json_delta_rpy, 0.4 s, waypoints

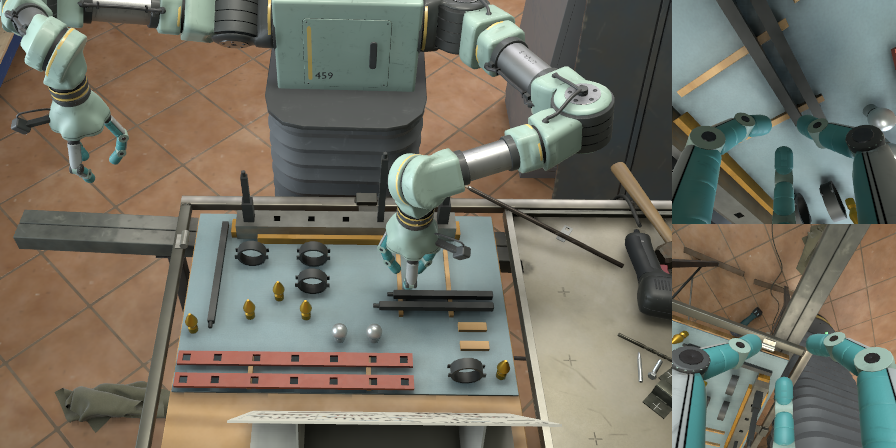R 376 -424 245, 0 0 -100, -99 10 0, 46, tips 0 -31 147, 27 16 147, -26 15 147. L 478 120 94, 0 0 -100, 100 3 0, 27, tips 0 22 147, 19 -11 147, -19 -11 147. Base. Camera 1276 20 1186, -64 -2 -77, -4 100 0

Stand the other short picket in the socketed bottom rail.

{"right": {"position": {"x": -0.1, "y": 0.1, "z": 0.1}, "rotation": {"roll": 0.0, "pitch": 0.1, "yaw": 0.1}, "thumb": {"thumb_x": 0.0, "thumb_y": -0.8, "thumb_z": 0.1}, "index": {"index_x": -0.4, "index_y": 0.3, "index_z": 0.1}, "middle": {"middle_x": 0.1, "middle_y": 0.7, "middle_z": 0.3}}, "left": {"position": {"x": -1.2, "y": 0.3, "z": -37.4}, "rotation": {"roll": -0.3, "pitch": 0.5, "yaw": -0.1}, "grip": 0.20, "thumb": {"thumb_x": 0.0, "thumb_y": 0.2, "thumb_z": 0.1}, "index": {"index_x": 0.3, "index_y": -0.2, "index_z": 0.1}, "middle": {"middle_x": -0.4, "middle_y": 0.1, "middle_z": 0.2}}}
